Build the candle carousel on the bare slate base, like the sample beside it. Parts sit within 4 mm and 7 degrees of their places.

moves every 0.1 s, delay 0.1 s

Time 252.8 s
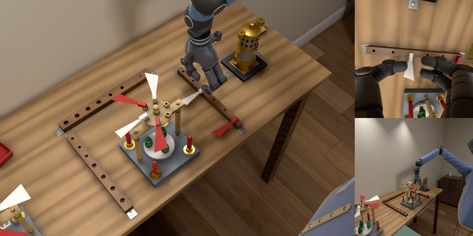C557 R516763456508600494567490427026t500475659i515523660m485524660e606633492

hold
hold
hold
hold
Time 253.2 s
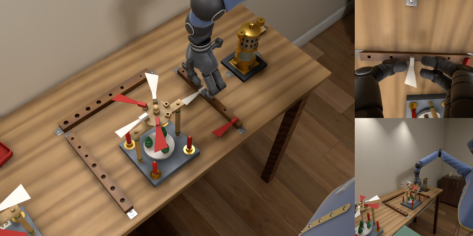C557 R516768456507600494565491424026t500475659i515523660m485524660e606640495

hold
R500499500
hold
hold
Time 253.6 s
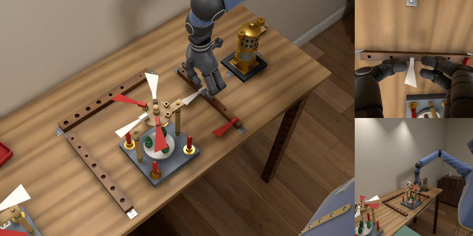C557 R516768456507600494565491424026t500475659i515523660m485524660e606640495

hold
R499504498t500505500i500495500m500495500
R499509498
R500508499i500495500m500495500
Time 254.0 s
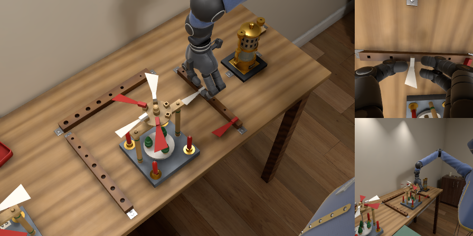C557 R516770456507600494565491424022t500477659i515521660m485522660e605640496

R501503499t500503500i500495500m500495500
Rt500503500i500495500m500495500
Rt500503500i500495500m500495500
R500499498501500500500t500504500i500495500m500495500
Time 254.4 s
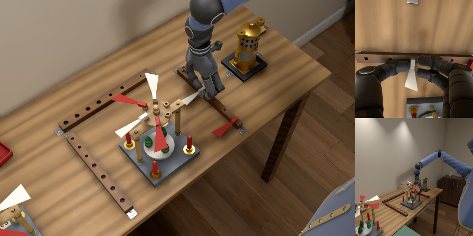C557 R516771456507600494565491424012t500482659i515515660m485516660e605642496

Rt500504500i500495500m500495500
Rt500499500i500495500m500495500
Ri500495500m500495500
Rt500502498i500499499m500499499
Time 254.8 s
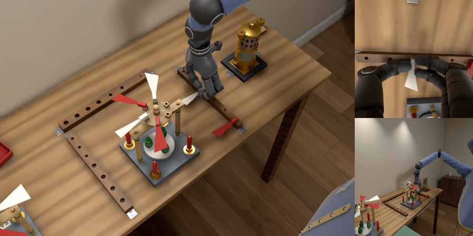C557 R516771456507600495565491424005t500483659i515510660m485511660e604641496

R500499499t500505498m500499499
Rt500506498i500499499m500499499
Rt500504499m500497498
hold
Ri500497499
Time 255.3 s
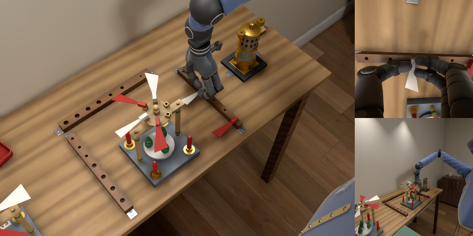C557 R516771457507600495565491424003t500485658i515510660m485511661e604641496

R500498498
R500495498
R499492499
R500490498
R500489498t500505498i500496498m500495497
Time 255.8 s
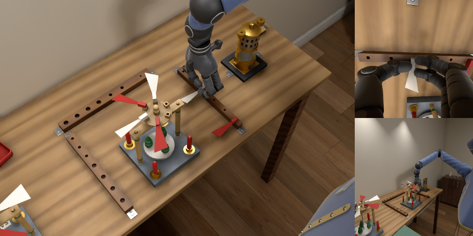C557 R516770457507600495565491424003t500485659i515510660m485511661e605641496

R500487498
R500485498t500506497i500495497m500494497
R500489499
Rt500507496i500494496m500493496
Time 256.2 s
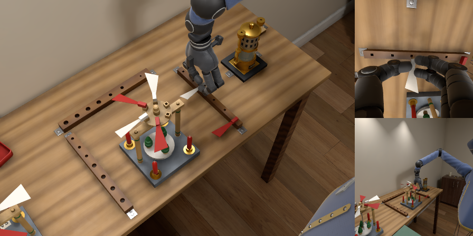C557 R516765456507600495565492424003t500485659i515510661m485511660e606639495

hold
hold
R501486495500491500500m500494496e501490495
R502472489499481500500t500506497i500494497m500495497e502480489
